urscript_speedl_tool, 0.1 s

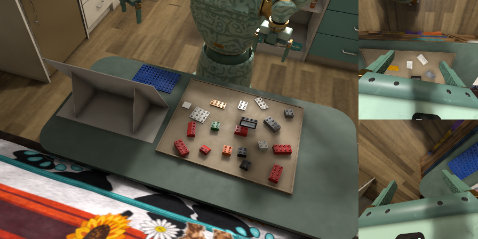R -203 774 1261, 0 100 0, 64 0 -77, 110. L 370 761 980, 0 100 0, 87 0 -50, 110. Base. Camera 957, 2 77 64, 100 -2 0

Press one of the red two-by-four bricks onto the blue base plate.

speedl(in_tool([0.000, 0.000, 0.000, 0.00, 0.00, 0.00]), a=5) # right
rq_move(0) # right
speedl(in_tool([0.007, 0.041, -0.007, -0.03, -0.05, -0.09]), a=5) # left
rq_move(0) # left
set_base([0.000, 0.000, 0.00])
